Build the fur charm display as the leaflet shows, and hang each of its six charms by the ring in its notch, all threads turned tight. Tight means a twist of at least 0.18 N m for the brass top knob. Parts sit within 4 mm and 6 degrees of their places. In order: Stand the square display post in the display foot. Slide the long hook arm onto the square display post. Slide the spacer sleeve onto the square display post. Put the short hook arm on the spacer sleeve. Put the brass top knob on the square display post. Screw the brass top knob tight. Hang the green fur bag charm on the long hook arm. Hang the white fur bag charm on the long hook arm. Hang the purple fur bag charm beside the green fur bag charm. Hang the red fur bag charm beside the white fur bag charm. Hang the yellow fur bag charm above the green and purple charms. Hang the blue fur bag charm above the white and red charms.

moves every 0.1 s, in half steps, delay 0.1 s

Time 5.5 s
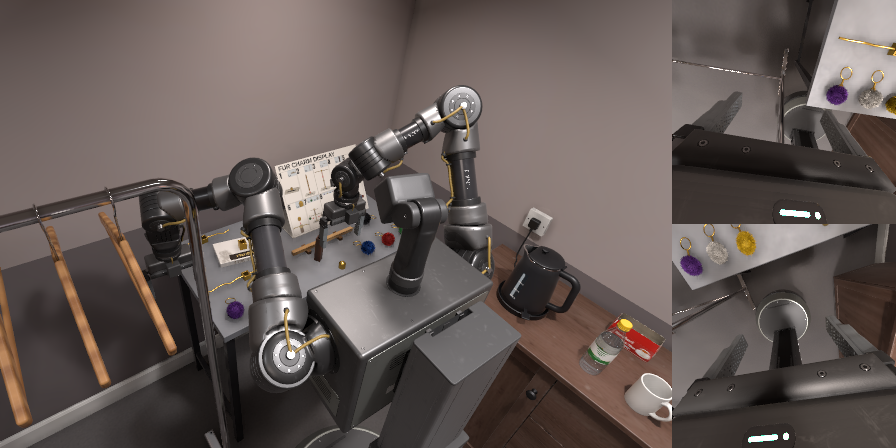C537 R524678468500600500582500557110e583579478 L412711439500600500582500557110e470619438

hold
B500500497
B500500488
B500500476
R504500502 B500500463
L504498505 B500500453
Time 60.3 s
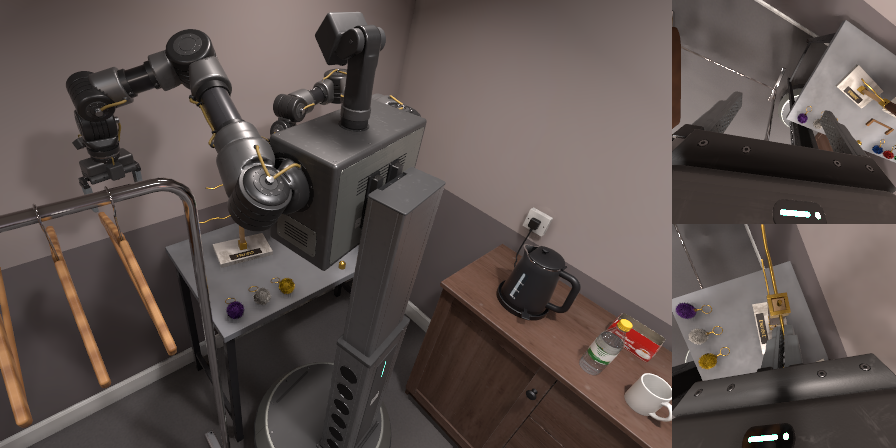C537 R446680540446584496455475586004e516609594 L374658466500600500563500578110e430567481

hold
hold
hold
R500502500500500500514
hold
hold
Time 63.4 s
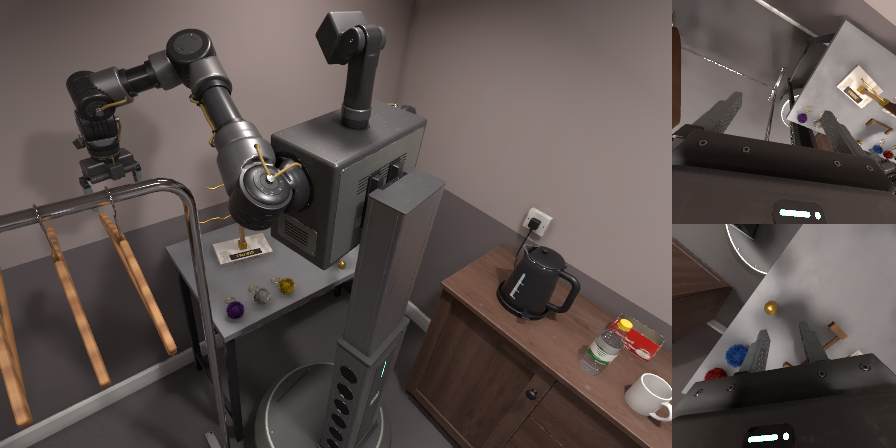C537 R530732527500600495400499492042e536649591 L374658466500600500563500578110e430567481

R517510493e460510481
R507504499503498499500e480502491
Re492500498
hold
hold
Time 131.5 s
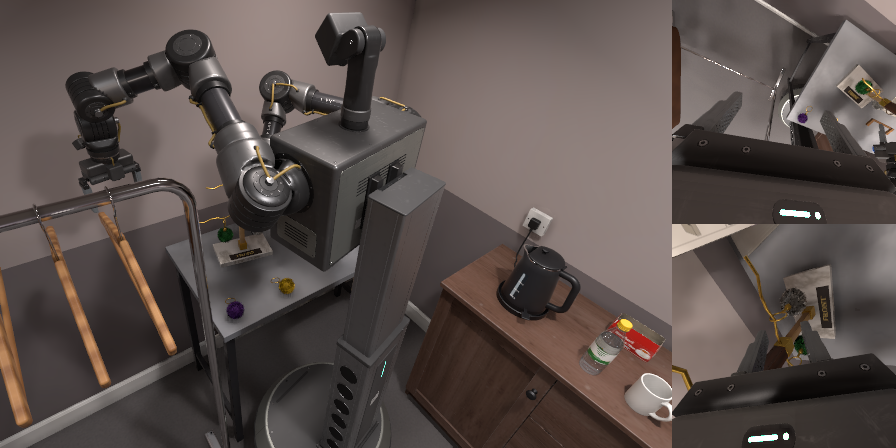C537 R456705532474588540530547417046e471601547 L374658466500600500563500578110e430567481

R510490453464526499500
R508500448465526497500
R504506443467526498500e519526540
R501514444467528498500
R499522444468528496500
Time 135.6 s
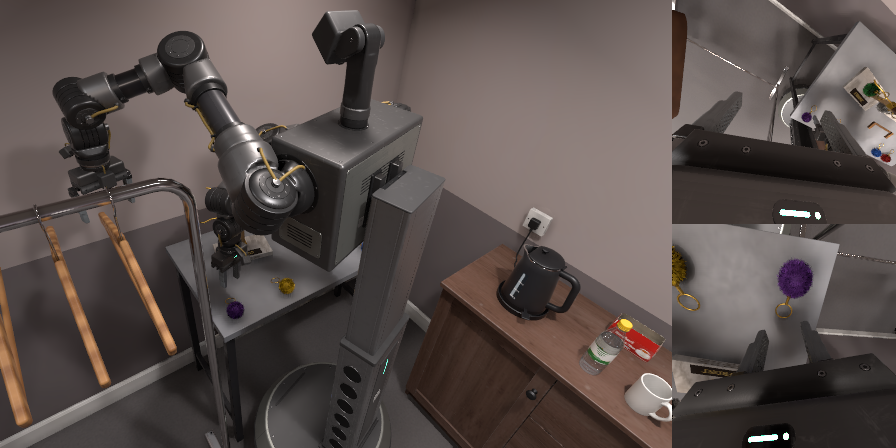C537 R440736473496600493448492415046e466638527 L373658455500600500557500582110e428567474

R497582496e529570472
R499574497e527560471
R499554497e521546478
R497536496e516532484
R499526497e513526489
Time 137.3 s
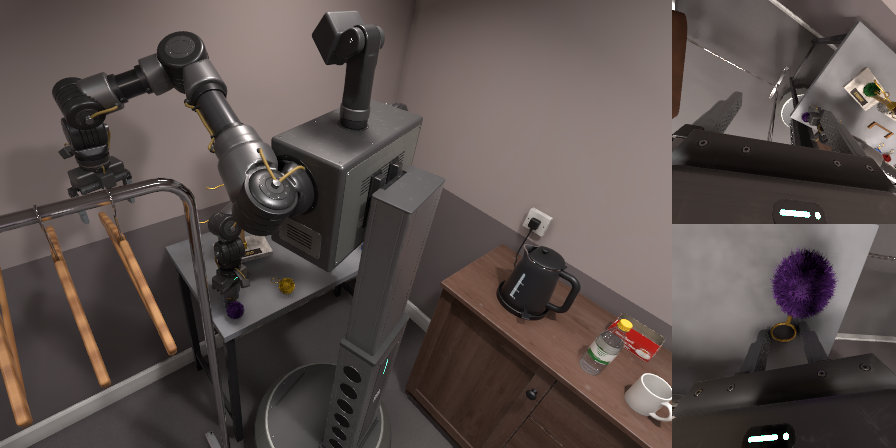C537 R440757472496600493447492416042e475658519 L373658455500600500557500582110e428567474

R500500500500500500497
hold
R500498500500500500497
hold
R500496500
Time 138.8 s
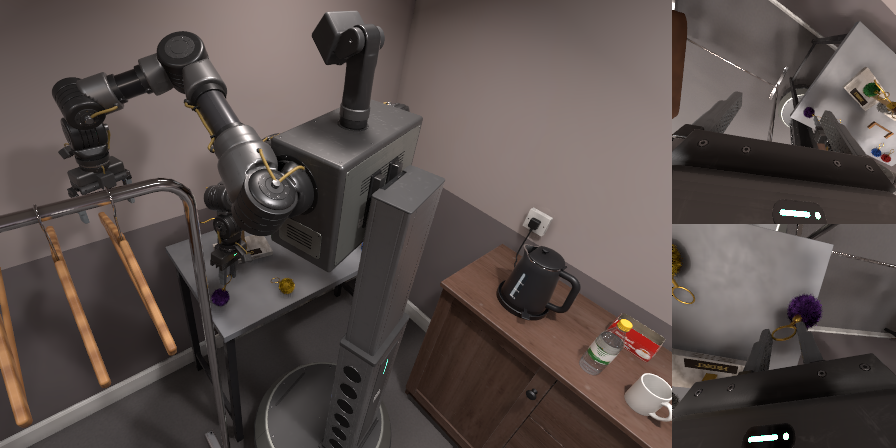C537 R439731473490599493454489412035e470645531 L373658455500600500557500582110e428567474

R480452532504466525500
R474450536506468526500
R465448538509468525500
R461448538513470523500
R454446539517470523500
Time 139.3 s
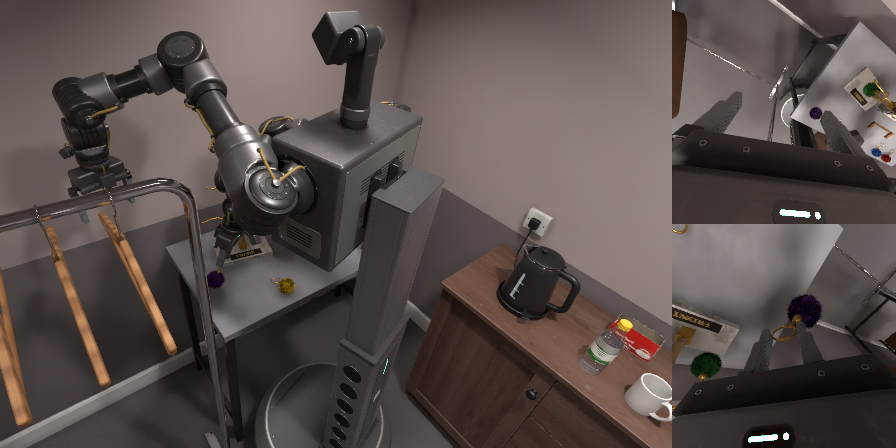C537 R433719481471595492483487402035e470636543 L373658455500600500557500582110e428567474

R446446541521472523500
R436450542525474521500
R428456545529478518500
R424466547533480514500e481450476
R423478553535484510500e481456464
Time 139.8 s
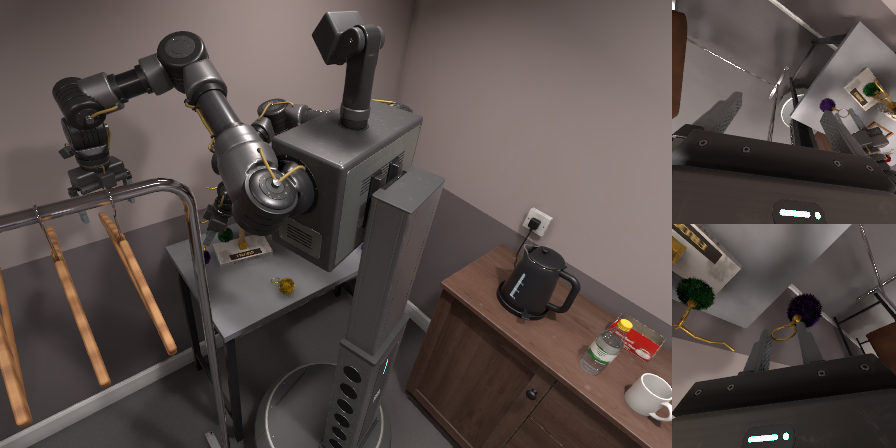C537 R419706491456590501508505400035e467623546 L373658455500600500557500582110e428567474

R427496558538488505500
R436514563540490502500
R450528566539492499500
R462536566540496497500e491530450
R478536556537500495500e496542457
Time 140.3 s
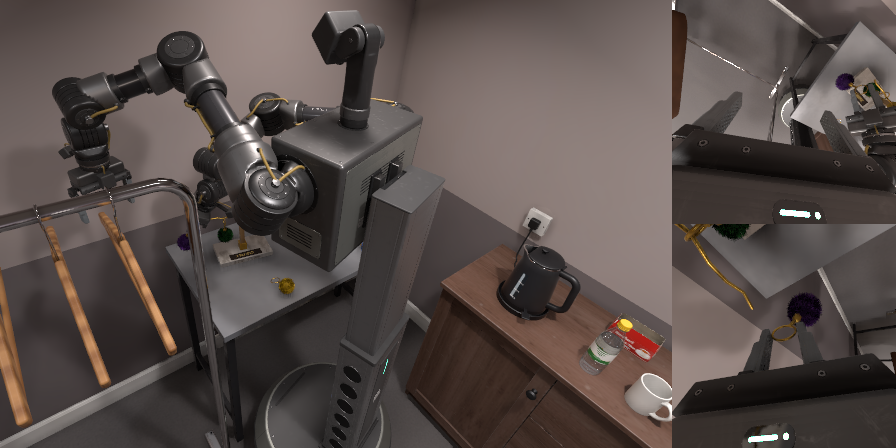C537 R402706506451584524518537409035e463618536 L373658455500600500557500582110e428567474

R491532545531500494500e501550464
R499522531521500495500e503536481
R502514517511500497500e502524488
R503506506505500498500e501512494
hold
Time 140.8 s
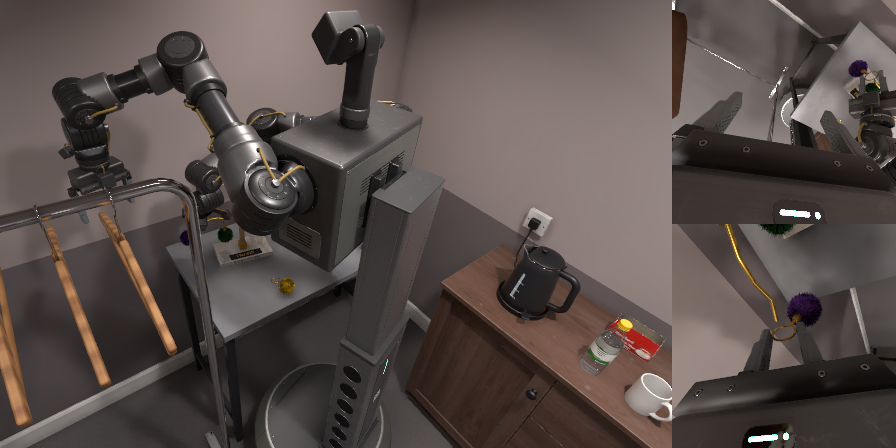C537 R399713516455579542521555420035e463627529 L373658455500600500557500582110e428567474

hold
hold
R506502501503498495495
R513504505505496487500
R529506514507494483495
R541506520506494485500
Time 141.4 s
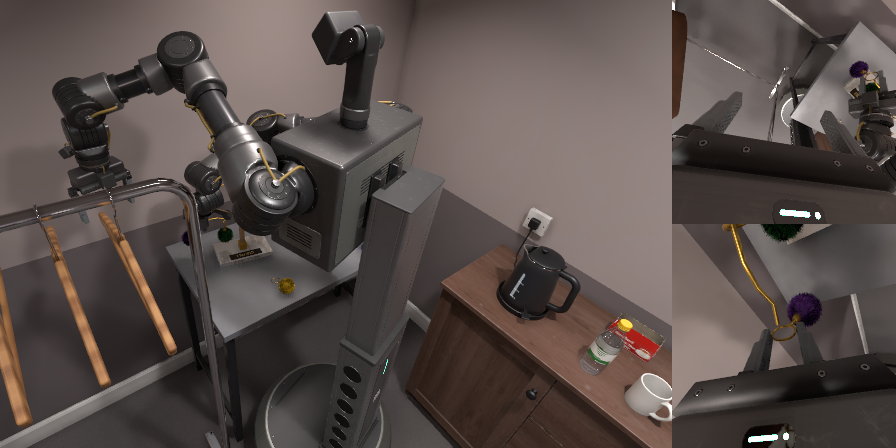C537 R401714517458580544526556422034e463627528 L373658455500600500557500582110e428567474

R543510521503496490504
R533514518
R521516512
R509512505
R503506499
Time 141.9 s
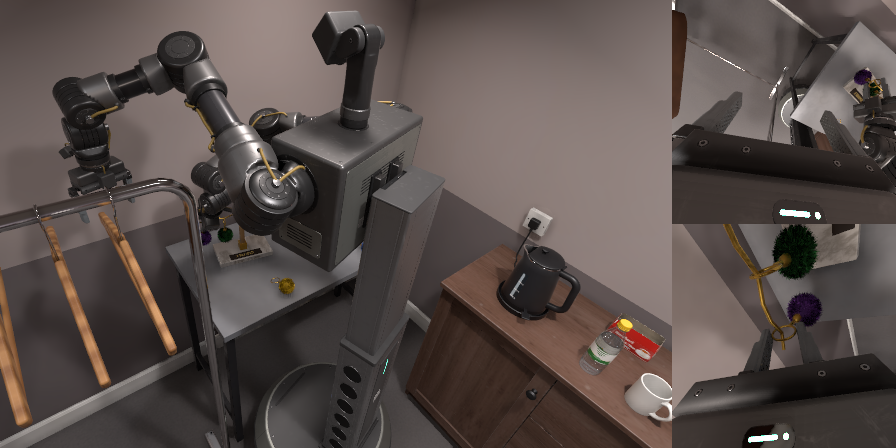C537 R409716521462581544531556423034e464628533 L373658455500600500557500582110e428567474

hold
hold
hold
R500500500500500500512
R500500500
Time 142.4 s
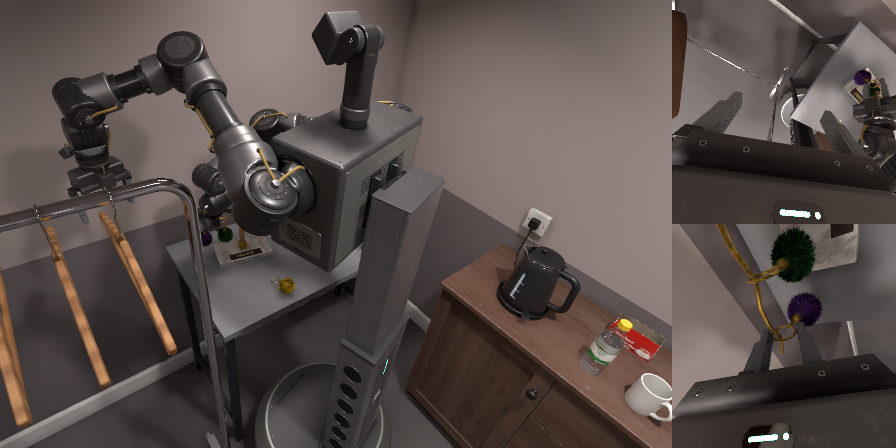C537 R409717521462581544531556423034e464628533 L373658455500600500557500582110e428567474

hold
hold
R501498498
R507486492
R516470484
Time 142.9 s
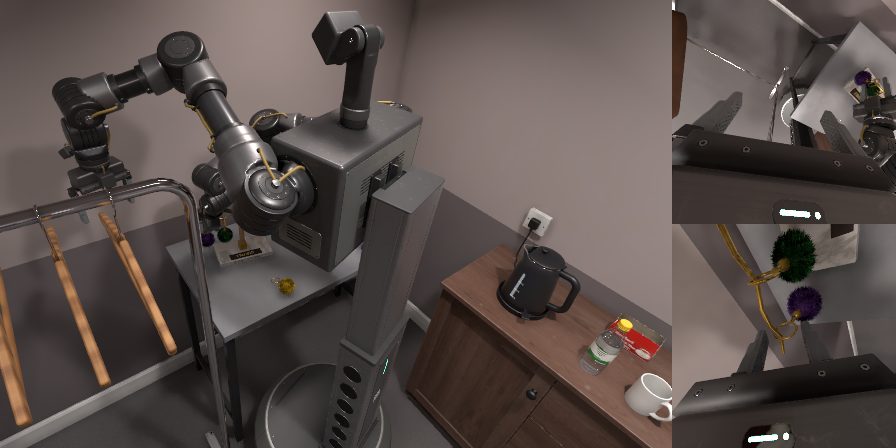C537 R409717521462581544531556423046e464628533 L373658455500600500557500582110e428567474

R531454473495500502500e495462513
R550450468487498499500
R574468477475498500500
R594496490464500499500
R607518504460500498500
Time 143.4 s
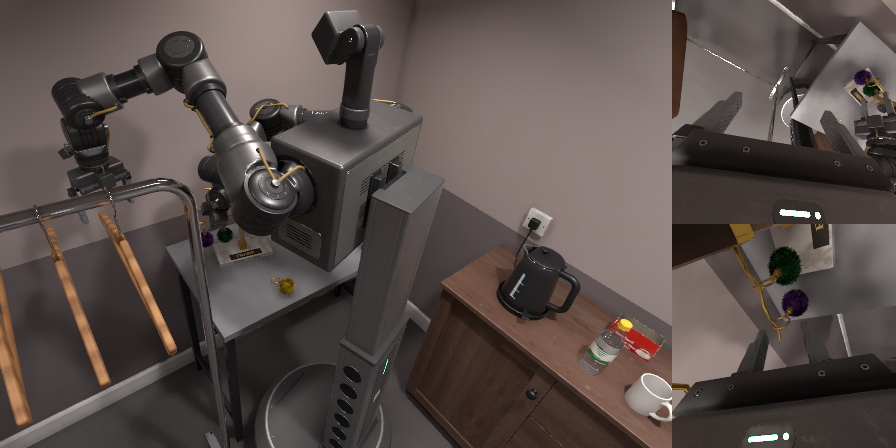C537 R421708515461585534531547418046e467622545 L373658454500600500557500582110e428567474

R614526508458500498500
R619528513459500496500
R618526514460502494500
R617526519464502494500
R617528523465502492500
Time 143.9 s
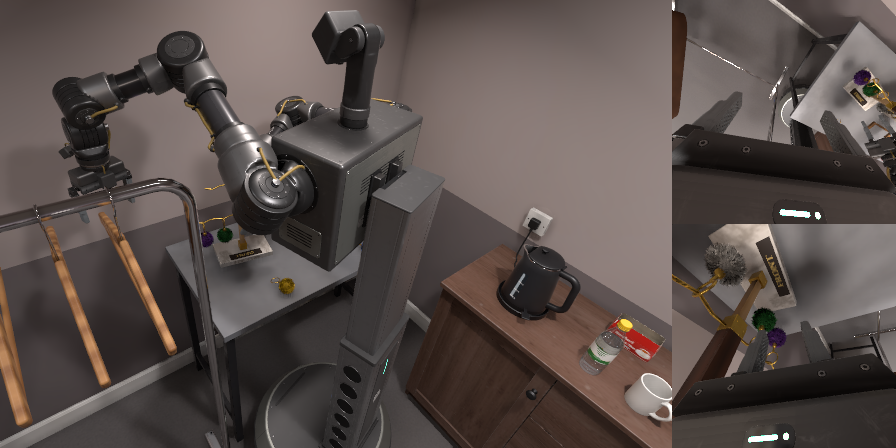C537 R448714517463593504532517407046e488631574 L373658455500600500557500582110e428567474

R619528529468504492500
R616526534470506493500
R617524537473506492500
R616522538475506491500
R612518541478508490500e660498549
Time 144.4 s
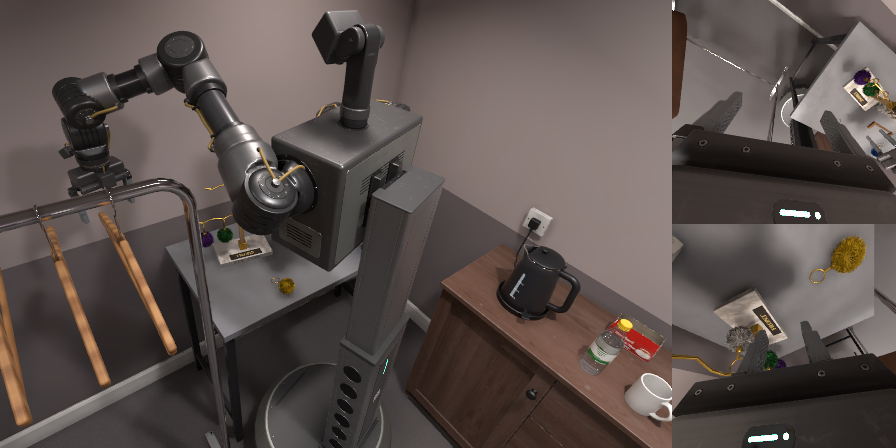C537 R474719524468593484528493404046e518639592 L373658455500600500557500582110e428567474

R610518544481510489500
R608518548483510489500
R609520551484512487500
R607518554487514486500
R608516557492514486500
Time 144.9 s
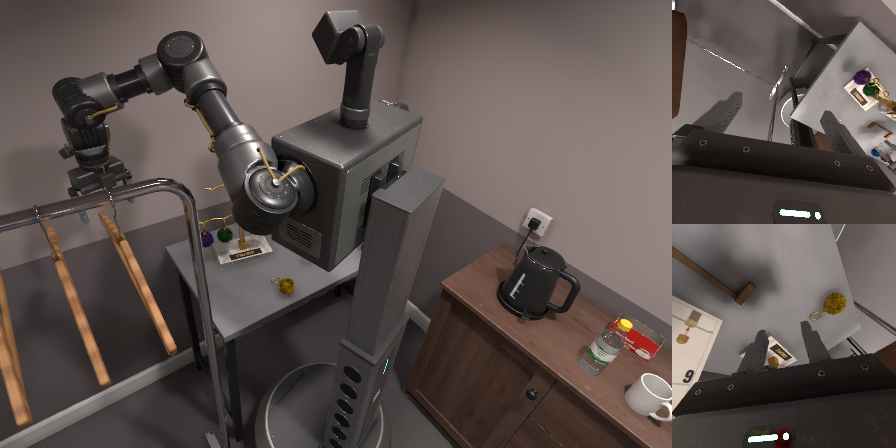C537 R501724535475592471519476405046e556637600 L373658455500600500557500582110e428567474

R607514559494516485500
R607514559497518485500
R606514560500520484500
R605516562501520485500
R604516564502522483500
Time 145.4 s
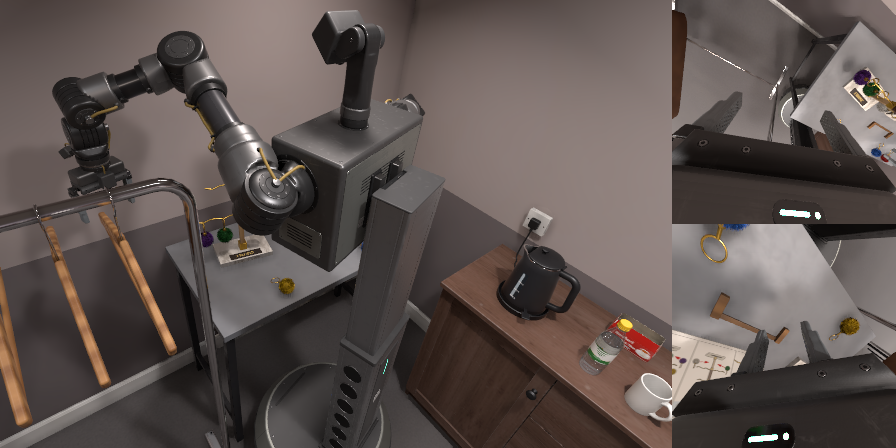C537 R528728549482594470502470405046e584627598 L373658455500600500557500582110e428567474

R603516566504522484500
R603514566509526484500
R603514566513526484500
R603514566516528484500
R600516566516530484500
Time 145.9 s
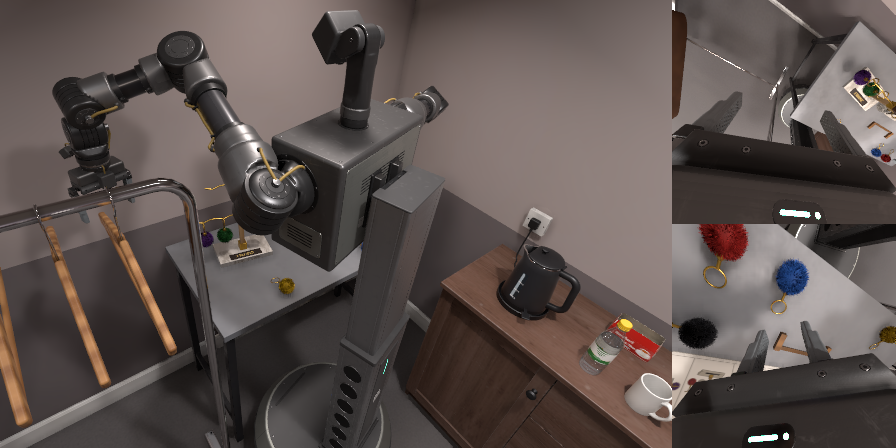C537 R556732567490597480476478406046e602615592 L373658455500600500557500582110e428567474

R588514560516528488500
R571512546515524490500
R547508530511516492500
R526504519507510495500
R511502508
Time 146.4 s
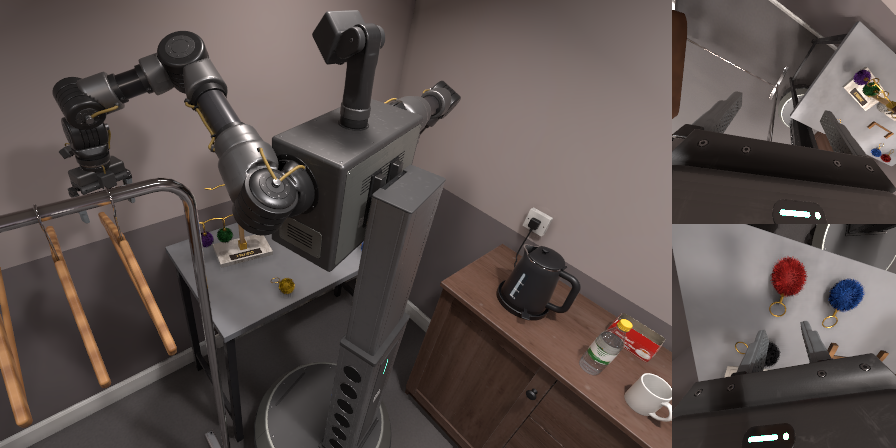C537 R574735578496600491457490410046e607610589 L373658455500600500557500582110e428567474

hold
hold
hold
R497522496502500501500
R497548494
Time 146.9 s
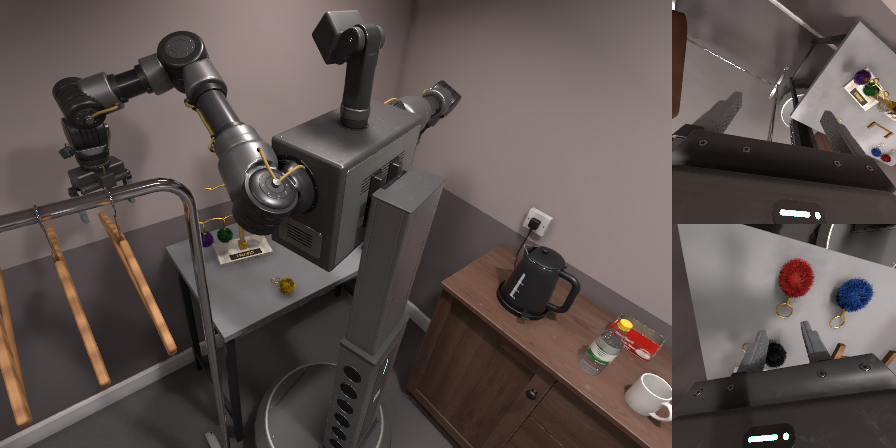C537 R575735579497600493455492411046e607610589 L373658455500600500557500582110e428567474

R498572492
R497582494500498500500e450564520
R497574494
R496556498
R500536496
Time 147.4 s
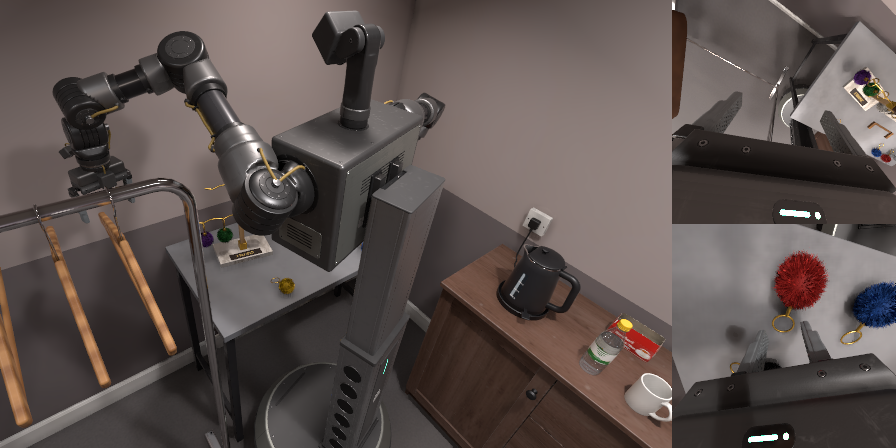C537 R574752578496600493456492411046e598623593 L373658455500600500557500582110e428567474

R500524496
R500514496
R501508498
hold
hold
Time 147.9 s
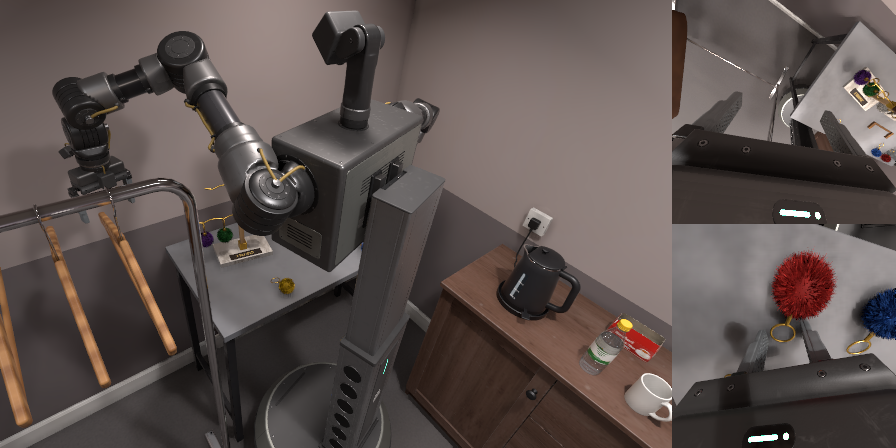C537 R574757577496600493456492411046e595628594 L373658455500600500557500582110e428567474

R500500500
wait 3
R501500503500500500497
hold
hold
R500500500500500500497
hold
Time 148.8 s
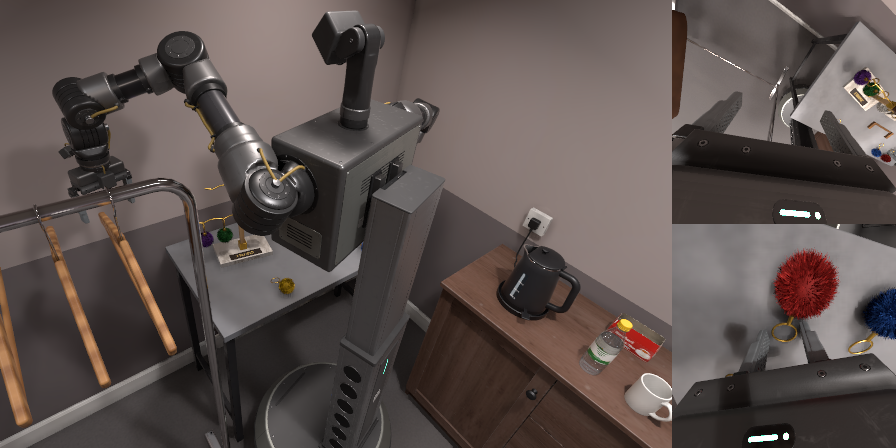C537 R575757578496600493456492411043e595628594 L373658455500600500557500582110e428567474

R498500499500500500497
hold
R500500500500500500497
hold
R501500498500500500497
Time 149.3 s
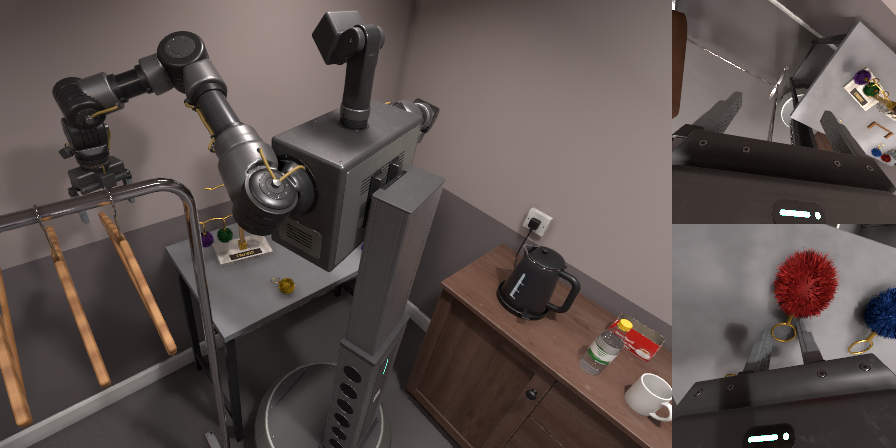C537 R574757578496600493456492411035e594628594 L373658455500600500557500582110e428567474

hold
hold
R500496500500500500496
R500482500500500500508
R500464500
R500440500
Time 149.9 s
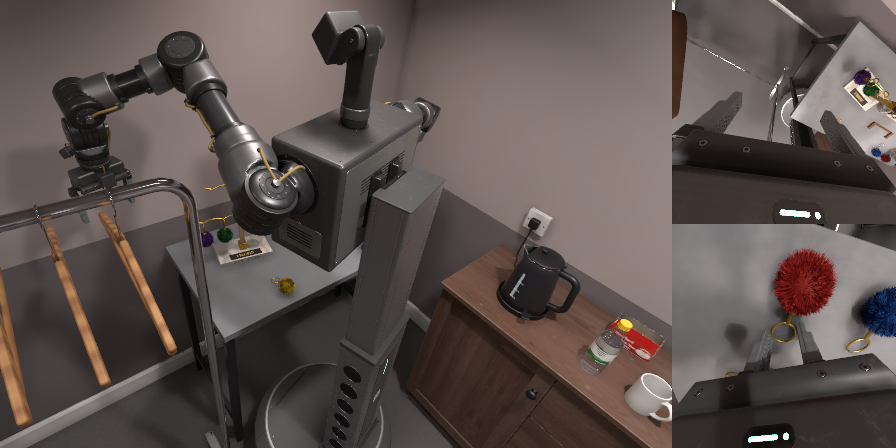C537 R575755578496600493456493411034e595627594 L373658455500600500557500582110e428567474

R500420500
R500406500
R495404497500496500500
R470416493500482500500
R438438489500468500500
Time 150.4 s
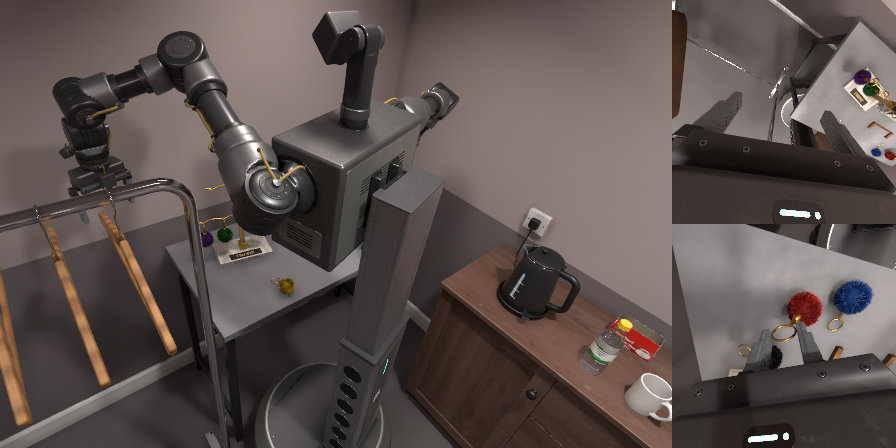C537 R573733577496600494459493409035e608610589 L373658455500600500557500582110e428567474

R409460482500458500500
R394476476502456501500
R388486468505458503500
R383490463507460504500
R383492459509462505500e389554540
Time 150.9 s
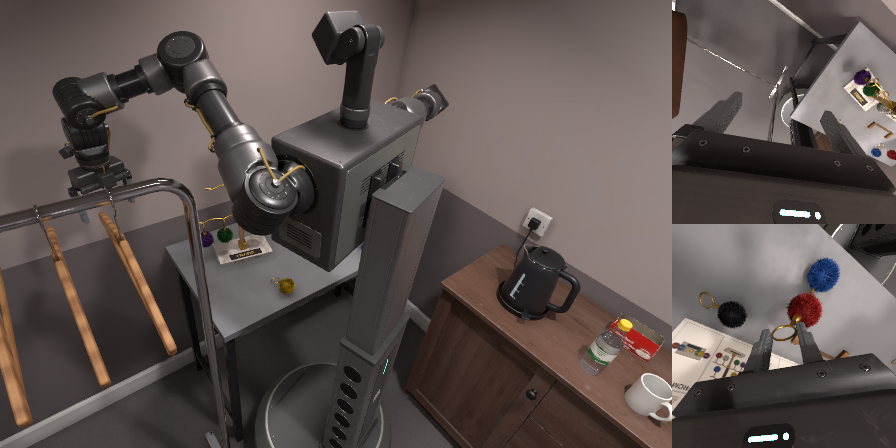C537 R551727572497600495490495401034e599616594 L373658455500600500557500582110e428567474

R384492457511464504500
R384492457515466506500
R384492457518470505500
R383488459519472506500
R382486461524474506500e293532494
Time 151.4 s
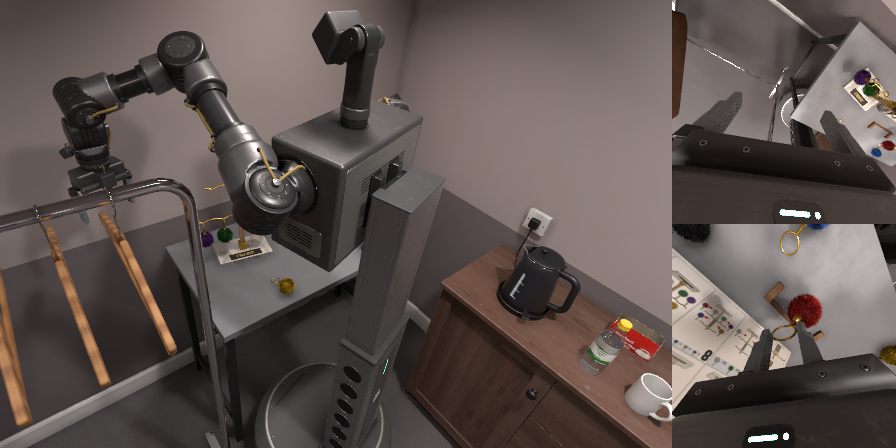C537 R519724561492599507522509403034e559632602 L373658455500600500557500582110e428567474

R383482463527476505500e258496475
R381476471529480505500e238462445
R382468483532482504500e242430413
R385466494535486503500e267418384
R400466504534490500500e315418380
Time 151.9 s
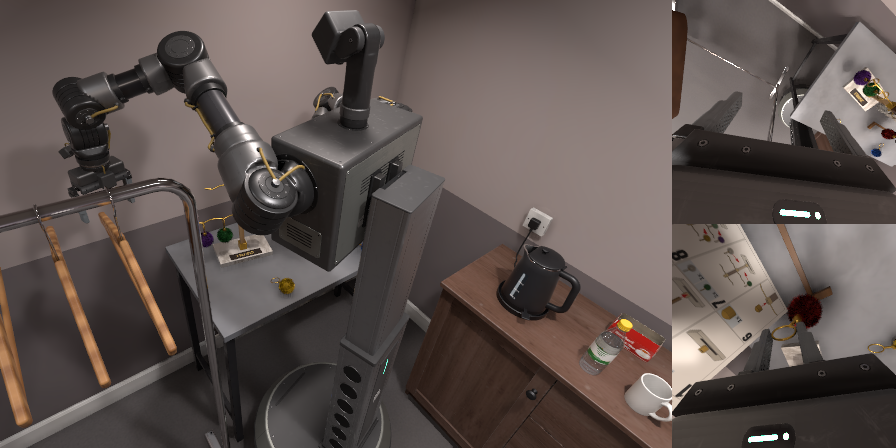C537 R492719555485595526536530412034e511627593 L373658455500600500557500582110e428567474

R420468509530494500500e367430393
R450478509521496500500e417450418
R471488507513498501500e450470445
R488496505e480488473
hold
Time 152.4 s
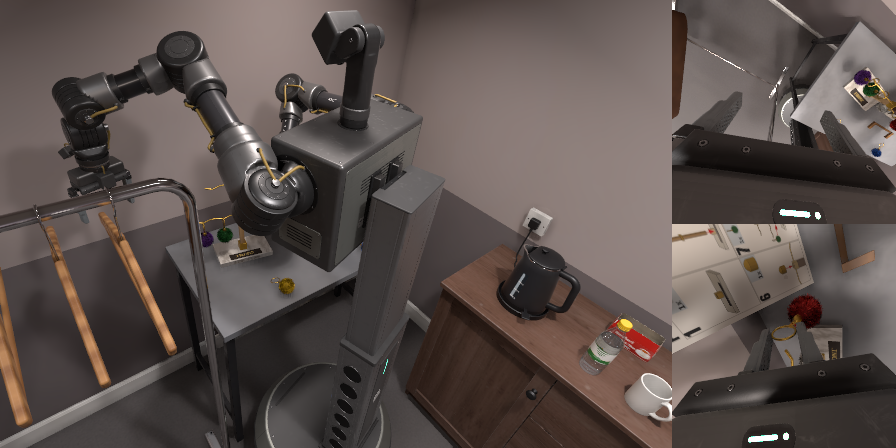C537 R477713557483588544540547421034e480612570 L373658455500600500557500582110e428567474

R500500500500500500500
hold
R501500498
R499502497503498504504e487500486
R494502494507494508500e469500453
R479502488511490513500e453504428
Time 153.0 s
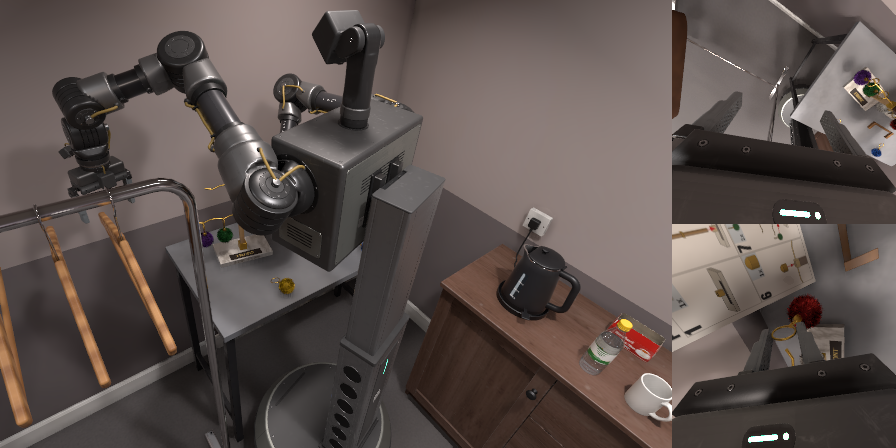C537 R477714556480587545540550423034e477611566 L373658455500600500557500582110e428567474

R460502478515488515500e446512407
R454506472512490511500e456512414
R457512474508496507500
R472516485
R485514494
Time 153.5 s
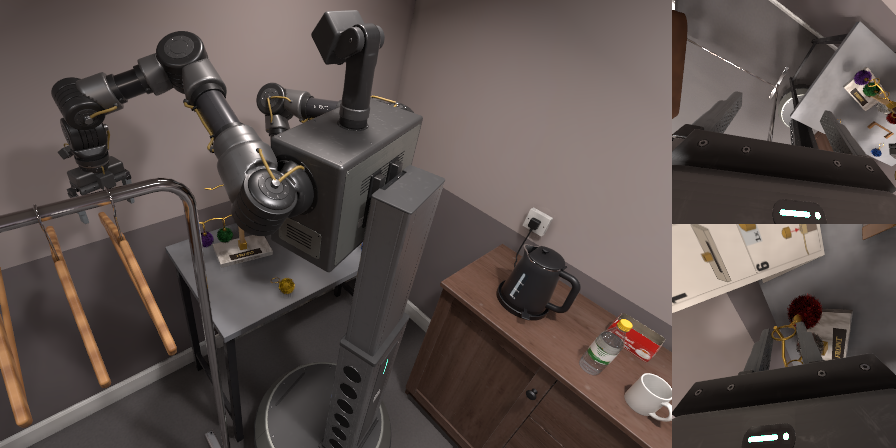C537 R468716551470581551540559430034e468613551 L373658455500600500557500582110e428567474

R496508500
R500504500
hold
hold
hold
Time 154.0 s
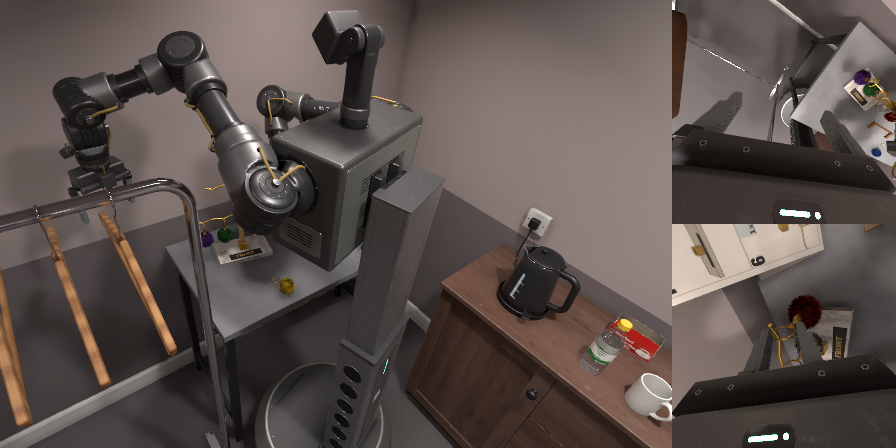C537 R466717551470581551540559430034e468615550 L373658455500600500557500582110e428567474

R498500499
R498500499500502500500
R498500499
R498500499500502500500
hold
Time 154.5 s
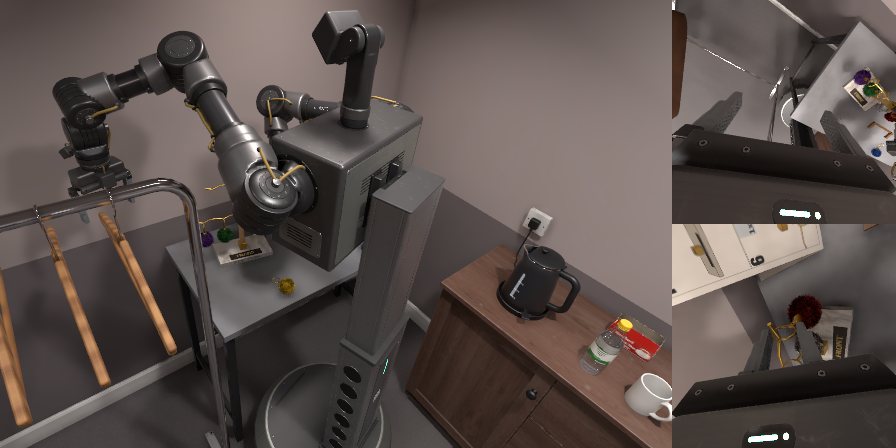C537 R466717551471581551539559429034e468615550 L373658455500600500557500582110e428567474

hold
hold
R502500501500500500512
hold
hold
hold
